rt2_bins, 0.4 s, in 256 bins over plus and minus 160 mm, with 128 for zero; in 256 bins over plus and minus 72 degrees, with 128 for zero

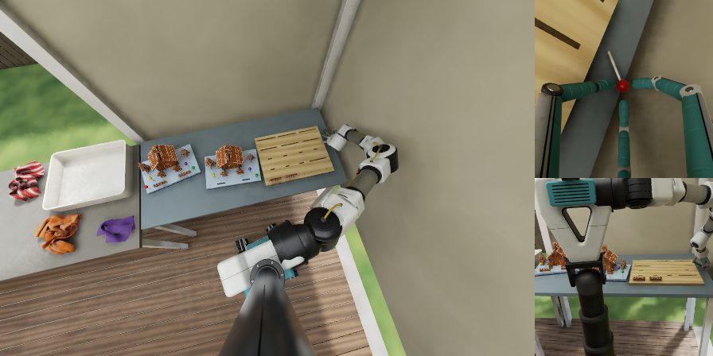R 529 -729 18, 46 -41 -79, -27 -91 31, 28, tips 0 -20 199, 18 10 199, -18 11 199. Base. Camera 26 -36 1186, 33 -14 -93, -40 -92 -1

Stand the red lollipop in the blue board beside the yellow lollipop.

0 132 123 117 128 128 129 221 128 129 128 126 127 128 129 127 128 128 128 128
